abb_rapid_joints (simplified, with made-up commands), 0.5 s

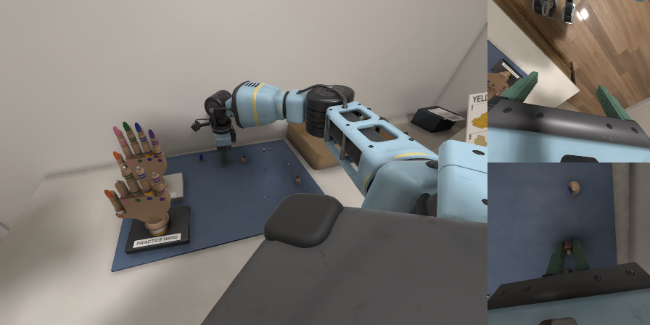R joints 115 56 -96 68 -88 80 -36, 582 -475 28, 0 0 -100, 75 -66 0, 17. L joints 142 40 -62 119 130 -115 93, 322 173 367, 0 0 -100, 0 100 0, 110. Torso joints 376. Base. Head -52 40. Camera 177 -67 487, 47 -61 -64, -79 -61 0
T_ROB_R: MoveAbsJ [115.2,56.0,-96.5,68.5,-88.5,79.9,-35.9], v10, fine, tool0;
T_ROB_R: g_MoveTo 17.3;
T_ROB_L: MoveAbsJ [142.4,39.8,-61.9,119.2,130.0,-115.0,93.3], v10, fine, tool0;
T_ROB_L: g_MoveTo 110.0;
Set_torso [375.9];
Set_base [0.0,0.0,0.0];
Set_head [-52.5,40.1];

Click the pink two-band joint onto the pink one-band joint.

T_ROB_R: MoveAbsJ [117.6,56.6,-95.7,70.5,-88.5,82.9,-34.5], v20, fine, tool0;
T_ROB_R: g_MoveTo 0.0;
T_ROB_L: MoveAbsJ [142.4,39.9,-61.8,119.3,130.0,-115.0,93.3], v10, fine, tool0;
